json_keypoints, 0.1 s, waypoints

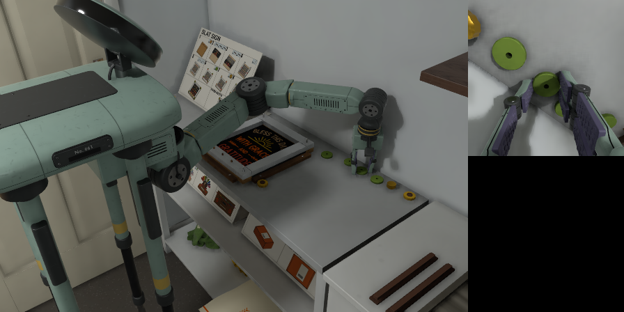R 792 -236 21, 11 12 -99, -71 71 1, 37. Base. Camera -187 -972 848, 46 70 -55, 81 -58 -5
{"arm": {"points": [779.0, -250.1, 140.0, 811.9, -256.1, 21.3, 771.9, -216.1, 21.7]}, "base": [0.0, 0.0, 0.000]}

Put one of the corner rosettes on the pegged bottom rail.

{"arm": {"points": [771.0, -243.7, 170.0, 801.8, -248.2, 51.4, 765.7, -212.4, 51.6]}, "base": [0.2, -0.2, 0.000]}
